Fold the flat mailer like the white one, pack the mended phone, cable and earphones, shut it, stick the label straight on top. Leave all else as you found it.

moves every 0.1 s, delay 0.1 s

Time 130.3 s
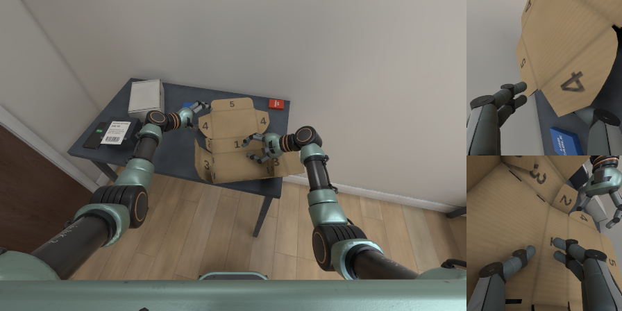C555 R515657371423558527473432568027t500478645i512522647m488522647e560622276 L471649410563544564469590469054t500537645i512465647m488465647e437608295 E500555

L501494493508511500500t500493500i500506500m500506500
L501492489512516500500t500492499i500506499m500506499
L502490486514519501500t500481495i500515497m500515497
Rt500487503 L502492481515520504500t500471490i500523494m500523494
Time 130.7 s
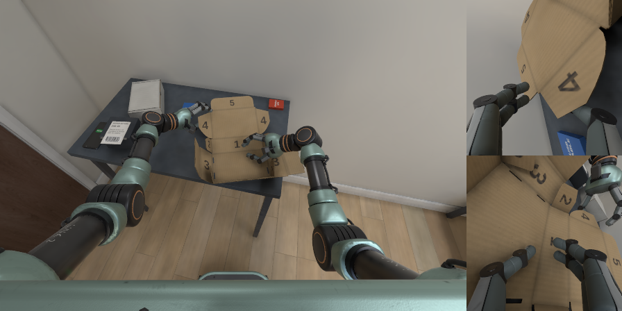C555 R515657371423558527473432568027t500478645i512522647m488522647e560622276 L471647408571538560466592482044t500531645i512470646m488470646e435607295 E500555

L502493479515519508500t500473489i500522493m500522493
L503495477515519510500t500511505i500494503m500494503
L503497476514518512500t500521508m500489504
L503498477514518513500t500523507m500487504
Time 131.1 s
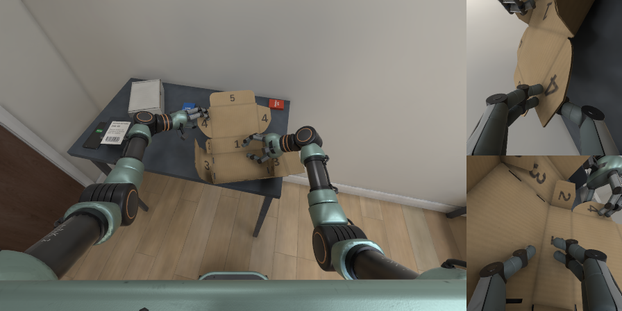C555 R515657371423558527473432568027t500478645i512522647m488522647e560622276 L472644400582534546456589513007t500510640i512489642m488484643e432607295 E500555

Rt500487502 L502494482515517514500t500511502m500495501
L502493486514516515500i500498500m500499500
L502492487514515516500t500499500m500501500
L503490488514516515500m500501500
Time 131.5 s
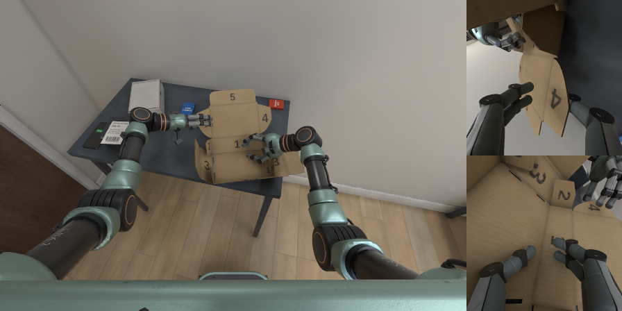C555 R515658371423558527473432568027t500478645i512522647m488522647e560622276 L473643391584542534446574541040t500532647i512475647m488474647e431609293 E500555

L504490488513516514500t500497499
L507491490512518511500t500496499
L509492490512521508500t500496499
L509494491514521504500t500496499
